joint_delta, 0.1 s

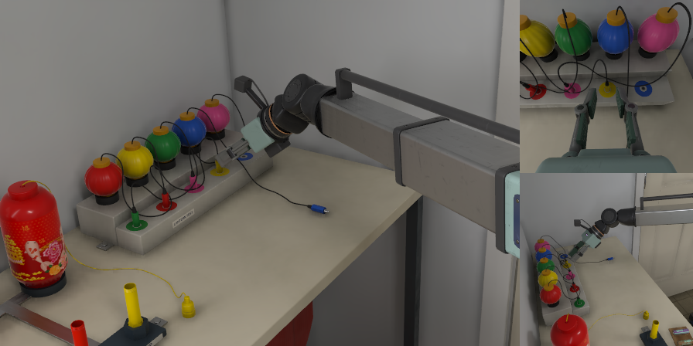R joints 31 83 196 212 38 -43 -50, 966 -444 87, 79 1 -62, 1 -100 0, 33. Torso joints 601. Camera 93 625 733, 54 -71 -45, -81 -58 -6

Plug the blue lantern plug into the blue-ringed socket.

R495548506505309323643500
